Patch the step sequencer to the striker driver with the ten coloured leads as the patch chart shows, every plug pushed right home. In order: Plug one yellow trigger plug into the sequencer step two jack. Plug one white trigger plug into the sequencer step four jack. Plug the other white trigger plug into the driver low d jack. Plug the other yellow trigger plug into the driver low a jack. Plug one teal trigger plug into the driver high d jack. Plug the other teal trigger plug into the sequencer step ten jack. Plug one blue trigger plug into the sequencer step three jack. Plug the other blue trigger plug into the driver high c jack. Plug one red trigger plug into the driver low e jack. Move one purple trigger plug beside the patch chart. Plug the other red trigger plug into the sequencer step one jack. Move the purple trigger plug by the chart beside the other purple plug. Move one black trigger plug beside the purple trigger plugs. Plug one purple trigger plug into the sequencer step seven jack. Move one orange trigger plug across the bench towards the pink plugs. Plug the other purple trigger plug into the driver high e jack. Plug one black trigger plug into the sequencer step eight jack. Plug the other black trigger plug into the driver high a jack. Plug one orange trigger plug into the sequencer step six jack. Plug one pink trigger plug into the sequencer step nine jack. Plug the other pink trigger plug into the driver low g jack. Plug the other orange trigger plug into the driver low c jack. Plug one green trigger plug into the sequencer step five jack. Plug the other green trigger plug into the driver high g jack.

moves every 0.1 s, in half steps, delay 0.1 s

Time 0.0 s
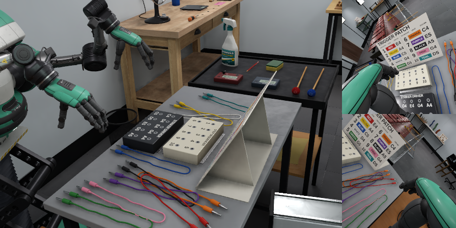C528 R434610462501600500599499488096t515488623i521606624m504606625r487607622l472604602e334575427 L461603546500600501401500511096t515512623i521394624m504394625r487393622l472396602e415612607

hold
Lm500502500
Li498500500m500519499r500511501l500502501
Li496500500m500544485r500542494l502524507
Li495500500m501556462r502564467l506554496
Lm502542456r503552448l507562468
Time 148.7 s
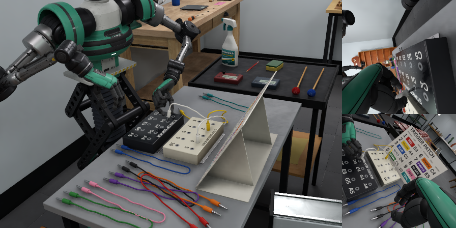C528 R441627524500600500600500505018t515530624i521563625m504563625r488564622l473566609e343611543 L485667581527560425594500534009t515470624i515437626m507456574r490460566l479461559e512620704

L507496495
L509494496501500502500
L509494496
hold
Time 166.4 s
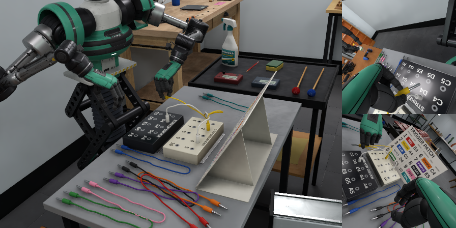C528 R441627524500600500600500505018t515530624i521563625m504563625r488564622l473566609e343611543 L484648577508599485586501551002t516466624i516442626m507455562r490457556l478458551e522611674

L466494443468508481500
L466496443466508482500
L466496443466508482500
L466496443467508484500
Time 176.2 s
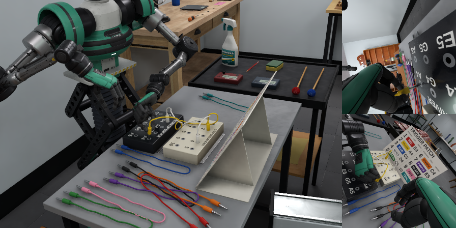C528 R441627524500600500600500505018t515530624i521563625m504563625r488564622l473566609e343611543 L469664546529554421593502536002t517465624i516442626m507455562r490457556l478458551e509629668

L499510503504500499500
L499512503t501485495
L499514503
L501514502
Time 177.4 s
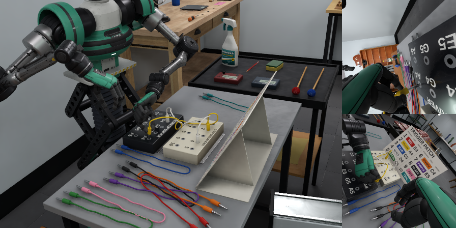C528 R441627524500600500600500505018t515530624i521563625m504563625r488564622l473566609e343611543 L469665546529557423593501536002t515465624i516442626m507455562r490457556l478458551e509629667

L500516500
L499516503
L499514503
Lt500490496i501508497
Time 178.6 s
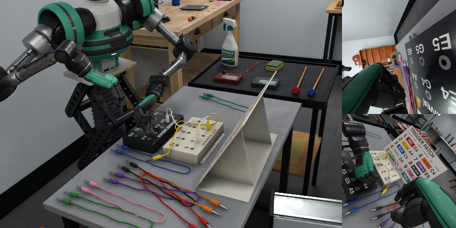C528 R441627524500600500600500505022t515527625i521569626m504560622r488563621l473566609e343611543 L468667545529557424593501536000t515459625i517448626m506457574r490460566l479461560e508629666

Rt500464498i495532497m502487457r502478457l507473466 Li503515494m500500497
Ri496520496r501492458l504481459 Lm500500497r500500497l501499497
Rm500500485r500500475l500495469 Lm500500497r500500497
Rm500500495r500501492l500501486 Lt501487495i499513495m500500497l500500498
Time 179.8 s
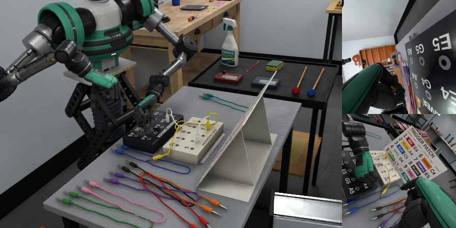C528 R441627524500600500600500506066t515492624i515602625m506543575r490540566l479539560e343611543 L468667545529557424593501536000t512460624i519451625m506456567r490459560l478460554e508629666

R512518472478472496500t500512500i500489500 Li500499500m500500502r500500502l501500501
R516522463471464493500t500509500i500491500 Lt502497499m500500503l501501502
R517526457466458489500t500511500i500489500 Lt502496499
R517528457465458488500t500513500i500489500 Li500499500m500499500l500500501
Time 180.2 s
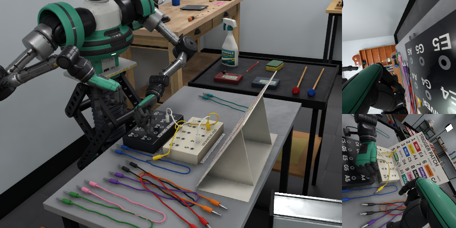C528 R444631517505599484596500527042t515508625i515586626m506543575r490540566l479539560e344609541 L469667545529557424593501536000t512460623i519451625m506457570r490459562l479460556e508629666

R514530457468458485500i500489500 Lm500500499l500500499
R514528457469456483500t500509500i500488500 Lr500500499
R516528455471456479500t500509500i500487500 Ll500500499
R514526457473458478500t500509500i500493500
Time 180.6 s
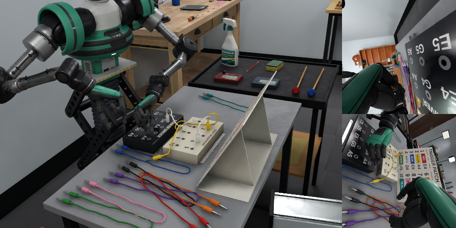C528 R448637506526590464581499558019t515522625i515569626m506543574r490540566l479539560e346613543 L468667545529557424593501536000t512460624i519451625m506456569r490459561l479461556e508629666

R510522464479468483500t501503500
R506514474485478489500t501509498i501488497m500500499r500500499l500500499 Lt501497499
R504508488493488493500t500502500i500497500m500501500r501500500l501500500
Rt500504499i500495499r501500500
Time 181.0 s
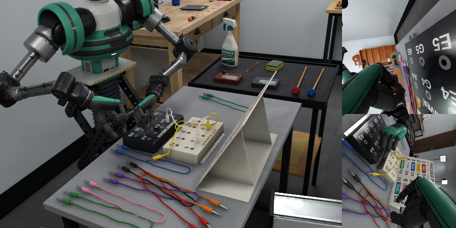C528 R450640500540582460570500571008t515529624i516560625m506543574r490540565l478539559e347616543 L468667545529557424593501536000t512460623i519451625m506456569r490459561l479460555e508629666

Rt501511497i502491497m500500498r500500498l500500498
Rt500501500i500503500m499500500r499500500l500500501
Rl500500501
Rt499494502m500500501
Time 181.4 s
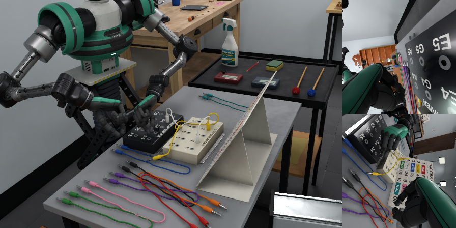C528 R450640500541582460570500572004t515533623i516560624m506544574r490540565l479539559e348617544 L468667545529557424593501536000t512460623i519451625m506456569r490459561l479460555e508629666

Rr500500501 Lm500500499
Li501498500
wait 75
Lt502497499
Li500499500
L500486500t501500499i499497500m500500501
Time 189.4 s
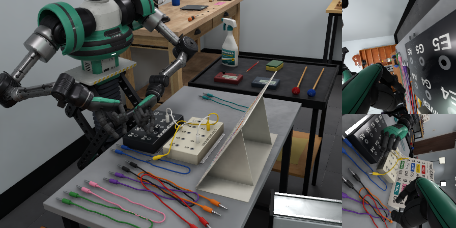C528 R450640500541582460570500572008t515530624i516563625m506544574r490540566l479539560e348617544 L468667545529557424593501536000t512460623i520451625m506456568r490459561l479460555e508629666

L500468500503498501500t501507500i499490501m500500503r500500502l500500502
L501444494509490503500t501512500i498484501m500500505r500502503
L502426489518480509500t501512500i498480502m500500505r500502503
L502422482527470515500t501507501i498487500r500500502l500500502
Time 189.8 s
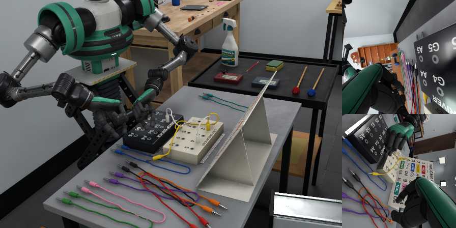C528 R450640500541582460570500572008t515530624i516563625m506544574r490540566l479539560e348617544 L469659545532561428592500540004t513468623i518442627m506457572r491460563l478460557e509629665

L504432478532462519500i499496499r500500502
L505456472535460522500t501500501i499502499
L507482471532458526500t501499500r500500501l501500501
L509498470531458527500t501498500
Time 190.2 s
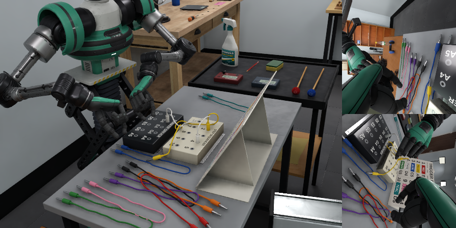C528 R450640500541582460570500572008t515530624i516563625m506544574r490540566l479539560e348617544 L470649541537580453578501563012t514473624i517434626m506457574r491460566l478460559e505627653

L510506469528460530500i499501500
L510508469527460532500
L513510469524460535500
L513510469521460534500e478486461
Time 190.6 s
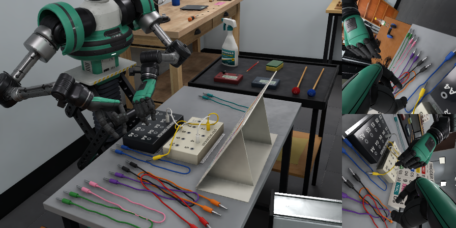C528 R450640500541582460570500572008t515530624i516563625m506544574r490540566l479539560e348617544 L472650535527594482556500583010t515471624i516435626m506457574r491460566l479461559e499626641

L513512469518460536500e497472468
L512520472513460537500e511466478
L515534475510460536500e513474487
L513558479508462536500e508486494
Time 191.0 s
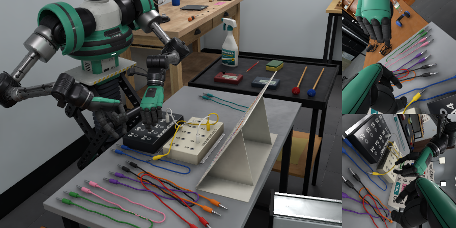C528 R450640500541582460570500572008t515530624i516563625m506544574r490540566l479539560e348617544 L473654530504600499529500596010t515471624i516435626m506457574r491460566l479460559e497621634

L510580483507466534500t500499501e506492498
L511576488504474527500e504496499
L509558492501480519500t500499500e503498501
L504530495e501500502
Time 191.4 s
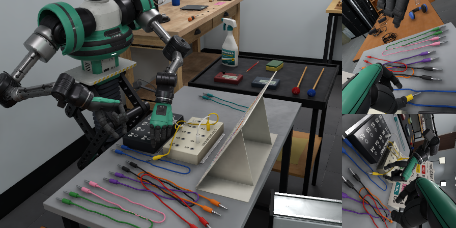C528 R450641500541582460570500572008t515530624i516563625m506544574r490540566l479539560e348617544 L475669527482598502507499600009t515470625i516435626m506457574r491460566l479460559e498618633

R500498500 L500512500498496504500e501500502
L498502501
hold
hold
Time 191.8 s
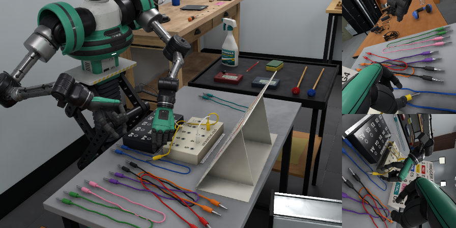C528 R450640500541582460570500572008t515530624i516563625m506544574r490540566l479539560e348617544 L475672526479598501504500600008t515470624i516435626m506457574r491460566l479460559e498618633

L500512500
L501526502501500497500e502494496
L501538502e505488494
L506542501499500496500e504488492
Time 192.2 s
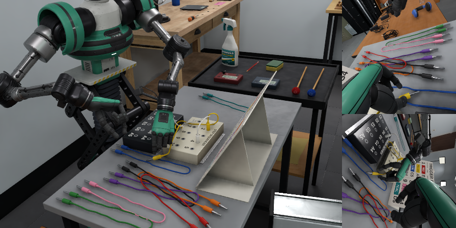C528 R450640500541582460570500572008t515530624i516563625m506544574r490540566l479539560e348617544 L475675526480598501504500600008t515470624i516435626m506457574r491460566l479460559e498618633

L507538500e498494494
L507528500e497496495
L507518500e499496496
L507516500e501496497
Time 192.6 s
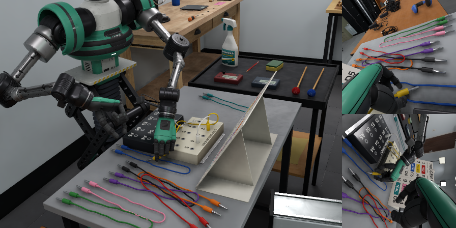C528 R450640500541582460570500572008t515530624i516563625m506544574r490540566l479539560e348617543 L477683526482598501504500600008t515470624i516435626m506457574r491460566l479460559e498616631

L506508501e501496497
hold
hold
hold
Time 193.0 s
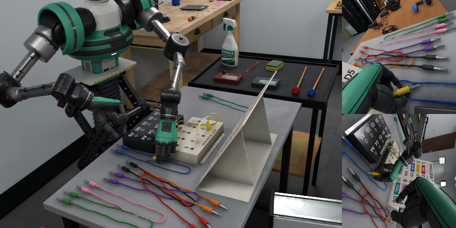C528 R450640500541582460570500572008t515530624i516563625m506544574r490540566l479539560e348617543 L477684526482598501504500600008t515470624i516435626m506457574r491460566l479460559e498615631

Lt500499500i500503500
L500500500t500496500i500506500
Li500506500
Lt500496500i501507500
Lt500496500i501507500
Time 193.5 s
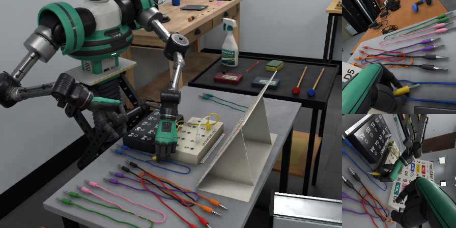C528 R450640500541582460570500572008t515530624i516563625m506544574r490540566l479539560e348617544 L477684526482598501504500600003t515467624i516441626m506457574r491460566l479460559e498616631

Lt500496500i501507499
Lt500497499i501506498
Lt501491497i502510496m500500497r499499498l500500498
Lt501485494i502514494r500500497
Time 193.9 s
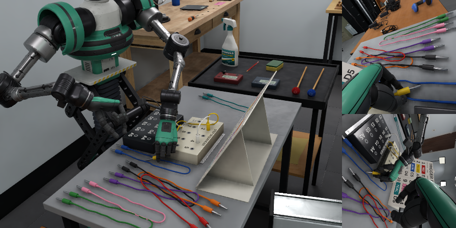C528 R450640500541582460570500572008t515530624i516563625m506544574r490540566l479539560e348617544 L477684526482598501504500600001t515467625i516445626m506457574r491460566l479460559e498616631

Lt501486495i502512495m500500497l500500497
Lt500493498i501507497m500500497r500500497
Lt500499500i500502499m500500497r500500497l501500498
Lm500500497l500499498
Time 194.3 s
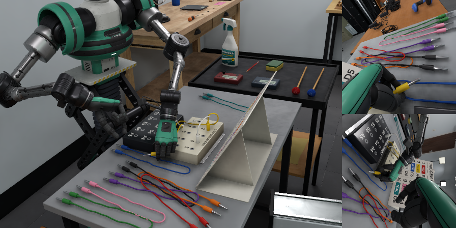C528 R450640500541582460570500572008t515530624i516563625m506544574r490540566l479539560e348617544 L477684526482598501504500600000t515461623i517450624m506456570r490460562l479460556e498616631

Lm500500497r500500497l500500498
Lm500500497l500500498
Lr500499498l500499498
Lm500499498
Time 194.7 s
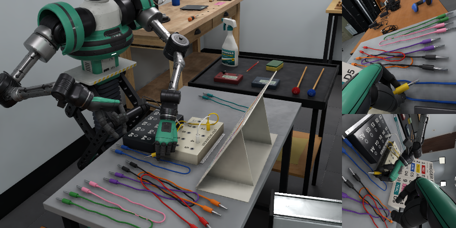C528 R450640500541582460570500572008t515530624i516563625m506544574r490540566l479539560e348617544 L477684526482598501504500600000t516462623i517450624m506456566r490460559l479460553e498616631

hold
L499498498507498500500t500499500i500501500m500500501r499500501l500500501
L498494497514496500500t500504500i499494501m500500502r500500502l501502503
L497492495523494501500t499507501i498488501m500502505r500501506l500501503
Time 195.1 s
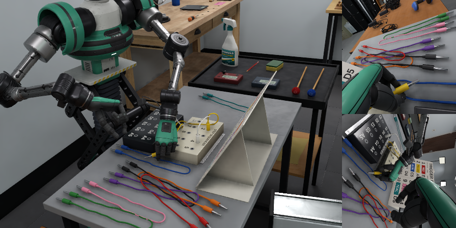C528 R450640500541582460570500572008t515530624i516563625m506544574r490540566l479539560e348617543 L477684526482598504503497600000t515462623i517449624m506456566r490459559l478459553e498615630

L498490494526492502500t499507501i498488501m500500503l500501505
L497490492526492502500t500505501m500500502r500500504
L497492495523492501500m500500502r500500502l501501503
L497494499514496500500i500499500m500500502r500500502l500500501
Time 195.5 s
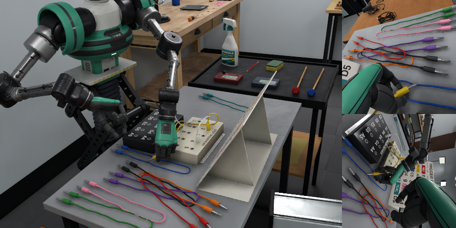C528 R450640500541582460570500572008t515530624i516563625m506544574r490540566l479539560e348617543 L477682526480596520498480598007t515469624i515437625m507456570r490460565l478461558e491611623

Lm500500502l500500501
Lm500500502
Lm500500502
Lm500500502
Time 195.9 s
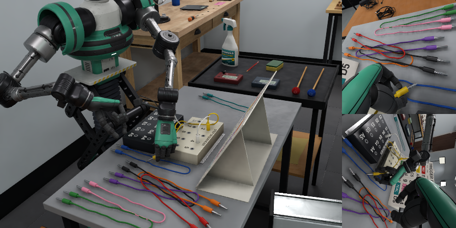C528 R450640500541582460570500572008t515530624i516563625m506544574r490540566l479539560e348617543 L477682526480595523497475597008t515470624i515437625m507456572r490460566l478461560e487609620

hold
hold
L500498500
L500494500
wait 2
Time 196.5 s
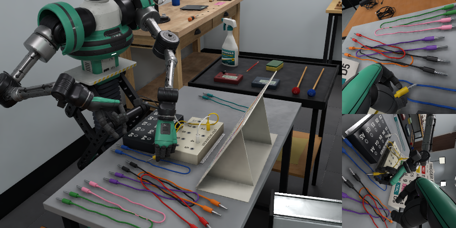C528 R450640500541582460570500572008t515530624i516563625m506544574r490540566l479539560e348617544 L477681526480595523497476597008t515470624i515437625m507456574r490460566l478461560e488609620

hold
Lt500495500i500504500
Li500505500
Lt500495500
Lt500499500i500502500
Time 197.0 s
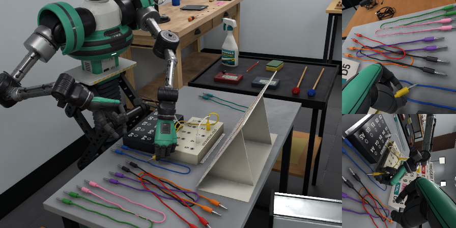C528 R450640500541582460570500572008t515530624i516563625m506544574r490540566l479539560e348617544 L477681526480595523497476597004t515467625i515439626m507456574r490460566l478461560e488609620

Lt500494498i501506498r500500499l500500499
Lt501489496i502511496m500500497r500500497l501500497
Lt501485495i502514495
Lm500500497r500500497
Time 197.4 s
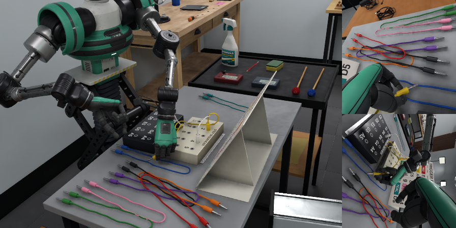C528 R450640500541582460570500572008t515530624i516563625m506544574r490540566l479539560e348617544 L477681526480595523497476597001t515465624i516441625m507456572r490460565l479461558e488609620

Lm500500497r500500497l501500498
Lm500500497l500500498
Li502513495m500500497r500500497l500500498
Lm500500497r500500497l500500498
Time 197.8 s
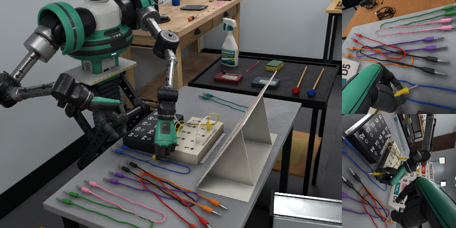C528 R450640500541582460570500572008t515530624i516563625m506544574r490540566l479539560e348617544 L477681526480595523497476597001t515465624i516441625m507456569r491460561l479461555e488609620

hold
Lt502486495m500500497r499499497l500499498
hold
Lm500500497l500499498
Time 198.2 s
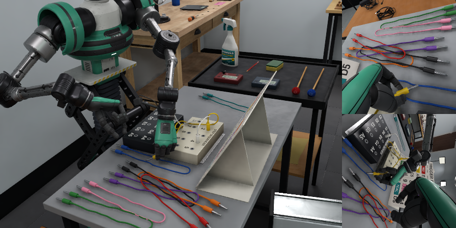C528 R450640500541582460570500572008t515530624i516563625m506544574r490540566l479539560e348617544 L477681526480595523497476597001t515465624i516441625m507456566r491460559l479460553e488609620

hold
L501498502m500499498r500499499l500499499
L501492502
L501482502
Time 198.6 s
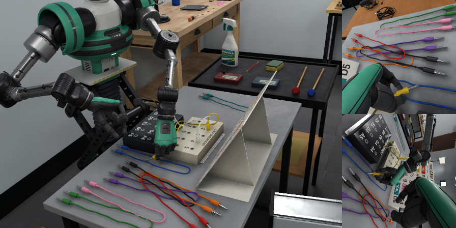C528 R450640500541582460570500572008t515530624i516563625m506544574r490540566l479539560e348617544 L477681526480595523497476597001t515464624i516441625m507456563r490459557l478459552e488609620

L500466500r500498499
L497450502499504496500
L496434508498508487500
L492424513497512478500
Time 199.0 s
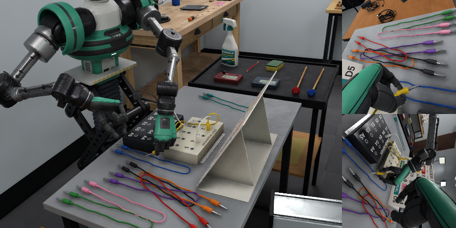C528 R450640500541582460570500572008t515530624i516563625m506544574r490540566l479539560e348617544 L477675526481595523497476597001t515464624i516441625m507455563r490458556l478458551e492607621

L490420517495516472500e540454509
L488422518495520467500e535446505
L489428520495520467500e528450505
L486440522495518467500
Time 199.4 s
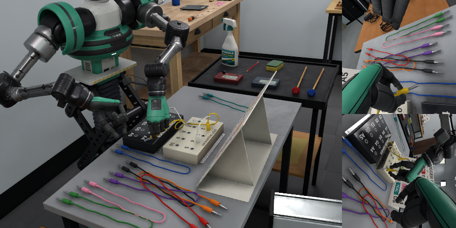C528 R450640500541582460570500572008t515530624i516563625m506544574r490540566l479539560e348617544 L476659529502598520503480598001t515464624i516441625m507455563r490457556l478458551e500598623

L485456525493518466500
L483476528493518466500
L485488532492518467500e513502513
L485492532490518468500e513506513
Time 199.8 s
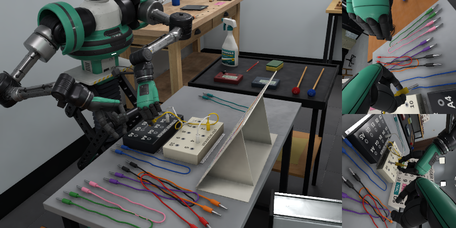C528 R450640500541582460570500572008t515530624i516563625m506544574r490540566l479539560e348617544 L474649534528595513512483598001t515465624i516441625m507455563r490457556l478458551e504591625

L484492533490516468500e511500509
L484492533489516466500e509488506
L484494533487516467500t503487496e508486504
L484496533487516467500e504484502
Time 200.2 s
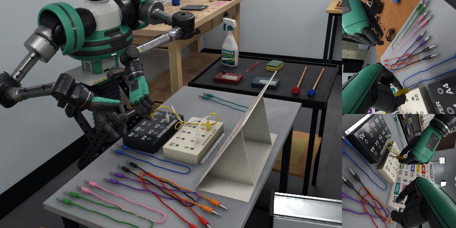C528 R450640500541582460570500572008t515530624i516563625m506544574r490540566l479539560e348617543 L472647540550586501520487597001t515465624i516441625m507455563r490457556l478458551e507591627

L485498532487514467500
L488506528489514469500
L490532524489512474500
L491544516491510480500
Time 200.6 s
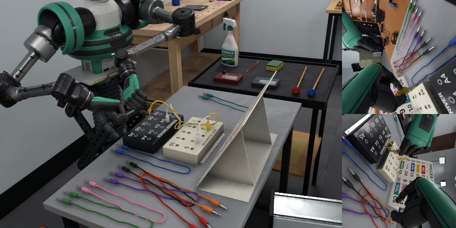C528 R450640500541582460570500572008t515530624i516563625m506544574r490540566l479539560e348616544 L469647546568572486528491595002t516465624i516441625m507455563r490457556l478458551e508588628

L496544508494506487500e493536500
L498532504497502492500e496540505
L499516503e499526506
hold
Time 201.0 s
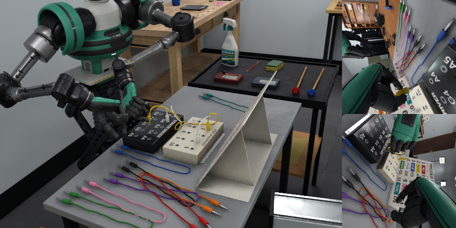C528 R450641500541582460570500572008t515530624i516563625m506544574r490540566l479539560e348617543 L469655548574564480532493594002t516465624i516441625m507455563r490457556l478458551e506595628

hold
L500500500
L503502501
L506508501
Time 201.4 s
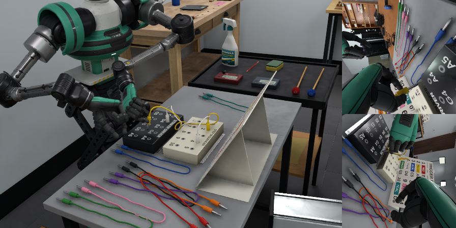C528 R450640500541582460570500572008t515530624i516563625m506544574r490540566l479539560e348617543 L469655548575563480532493594002t516465624i516441625m507455563r490457556l478458551e506596628

L507514503
L504518502
L501520502
L500520500
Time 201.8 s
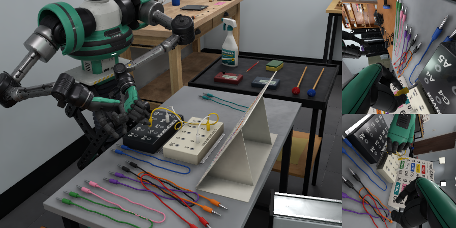C528 R450640500541582460570500572008t515530624i516563625m506544574r490540566l479539560e348617543 L470658548575563480532493594002t516465624i516441625m507455563r490457556l478458551e506597628

L500520500
L500520500
L500518500
L500514500
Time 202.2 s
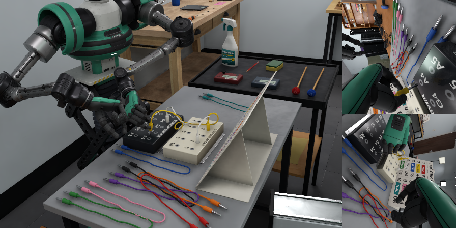C528 R450640500541582460570500572008t515530624i516563625m506544574r490540566l479539560e348617543 L470663548575563480532493594002t516465624i516441625m507455563r490457556l478458551e505599628

L500512500
L498508501
L498506501
hold
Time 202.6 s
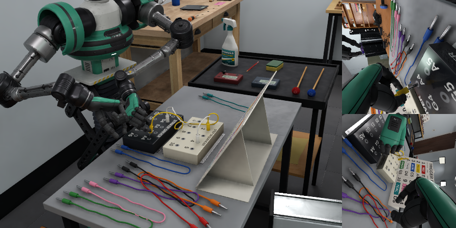C528 R450640500541582460570500572008t515530624i516563625m506544574r490540566l479539560e348617543 L469665548575563480532493594002t516465624i516441625m507455563r490457556l478458551e505601628

hold
hold
L497502499
L494504499e497512502
L491504501e496520505
